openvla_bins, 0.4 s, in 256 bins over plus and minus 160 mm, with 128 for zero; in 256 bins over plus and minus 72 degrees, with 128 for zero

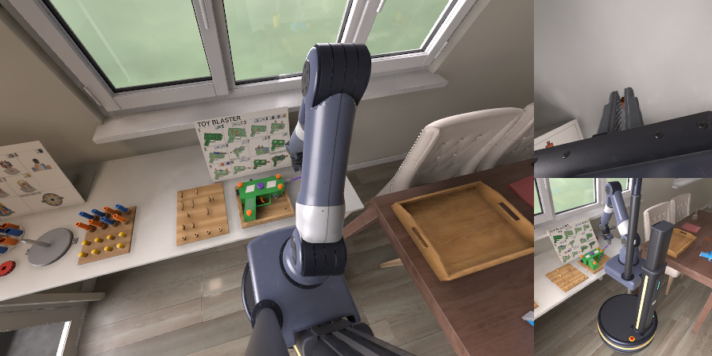R 184 -19 828, 33 43 84, 23 83 -51, 8. Base. Head -13 58. Camera 1519, 0 -53 -85

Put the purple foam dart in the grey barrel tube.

127 133 140 128 128 128 12 128 128 128 128 128
